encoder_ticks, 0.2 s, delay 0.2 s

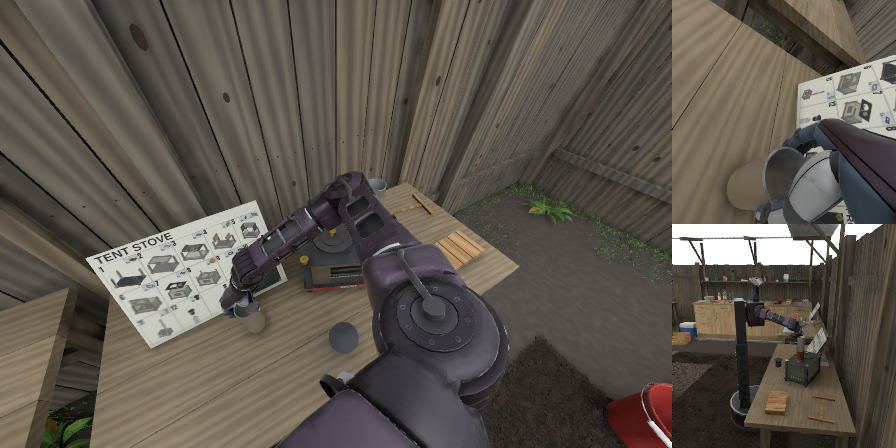R joints 73 46 -108 103 56 -41 28, 452 -116 829, -14 -14 -98, 70 69 -19, 49, tips 13 9 105, 20 70 105, 5 71 105, -8 34 53, -18 33 48. Torso joints 711. Base. Head -52 46. Camera 101 -66 1434, 43 -55 -72, -79 -62 0
2879,2566,817,3225,2686,1587,2370,49,13,9,105,20,70,105,5,71,105,-8,34,53,-18,33,48,711,0,0,2048,1457,2570

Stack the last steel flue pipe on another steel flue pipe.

2891,2572,820,3240,2695,1576,2370,34,14,32,101,19,58,104,5,57,102,-8,34,50,-17,34,45,711,0,0,2048,1457,2570
